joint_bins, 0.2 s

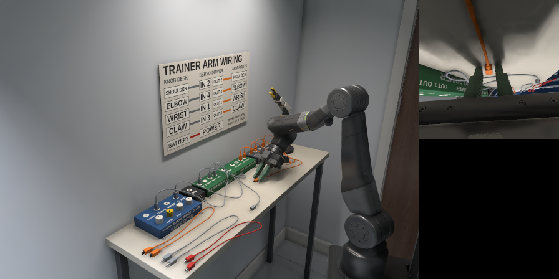R joints 37 26 84 46 79 73, 478 -177 837, 38 60 -71, -84 54 0, 20. Torso joints 220. Base. Camera 247 1079 1463, 32 -89 -34, -94 -33 -1

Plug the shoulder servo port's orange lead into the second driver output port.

128 128 128 128 128 128 0 128 128 128 128
